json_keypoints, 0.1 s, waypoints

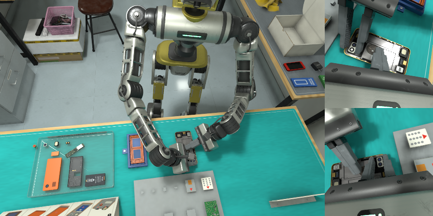R 530 58 22, -15 70 -69, 98 21 0, 22. L 472 41 17, 28 -66 -69, -92 -38 0, 0. Base. Camera 738 -104 840, -48 2 -88, -7 100 6
{"right": {"points": [548.0, -26.0, 105.1, 509.8, 54.1, 21.7, 550.6, 62.8, 21.8]}, "left": {"points": [438.5, 121.1, 100.0, 462.6, 37.6, 16.6, 481.1, 45.3, 16.7]}, "base": [0.0, 0.0, 0.000]}

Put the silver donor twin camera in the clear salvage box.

{"right": {"points": [548.1, -26.1, 103.8, 510.3, 54.4, 20.5, 551.1, 62.9, 20.7]}, "left": {"points": [438.5, 119.5, 93.6, 461.0, 37.2, 8.5, 480.0, 45.0, 8.5]}, "base": [0.1, 0.1, 0.001]}
